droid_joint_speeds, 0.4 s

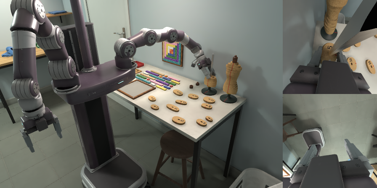R joints 41 15 16 117 0 32 -41, 307 -400 1006, 0 0 -100, 0 -100 0, 94. L joints 78 76 8 44 -129 -60 66, 325 715 891, 67 -7 -74, -11 -99 -1, 50. Torso joints 746. Base. Camera 1003 -499 1514, -67 56 -49, 67 74 -6

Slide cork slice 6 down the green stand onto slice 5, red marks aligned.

[0.00, 0.00, 0.00, 0.00, 0.00, 0.00, 0.00, 0.00, 0.00, -0.01, 0.00, 0.01, 0.00, 0.00, -0.01, 0.31, 0.000, 0.000, 0.000, 0.000]
